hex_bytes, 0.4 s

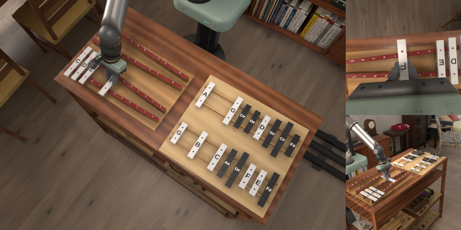R -270 989 500, -18 94 -28, -83 0 56, 22. Base. Camera 1942, -2 94 33, 100 2 0

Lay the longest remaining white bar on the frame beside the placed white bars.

7B3BBC858800800800E1D800800800
